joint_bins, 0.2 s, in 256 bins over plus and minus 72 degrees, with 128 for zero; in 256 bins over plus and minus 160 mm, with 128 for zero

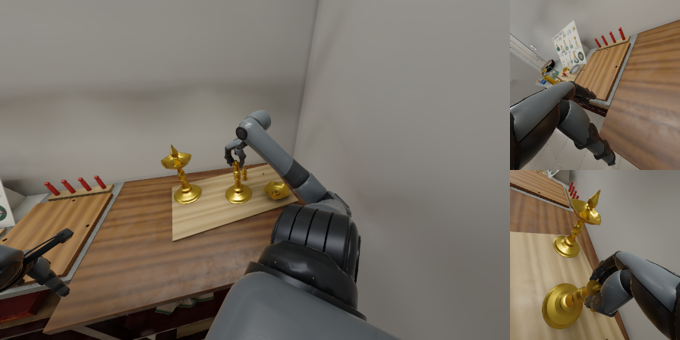R joints -15 50 41 115 59 -87 -1, 408 -581 196, -4 -1 -100, 99 -12 -4, 26, tips 17 26 123, 26 69 124, 6 68 124, -14 42 56. L joints 83 40 -75 87 -124 71 -110, 606 -18 159, 0 0 -100, -100 0 0, 96, tips 17 13 122, 29 -106 123, 6 -107 125, -18 -107 121. Torso joints 711. Base. Head -65 38. Camera 87 -79 619, 33 -72 -61, -91 -42 0

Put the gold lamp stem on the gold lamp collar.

130 125 118 135 98 121 171 31 128 128 128 128 128 128 128 128 128 128 128 128 128 128 128 128 128 128 128 255 128 128 128 128 128 128 128 128 128 128 128 128 128 128 128 128 128 128
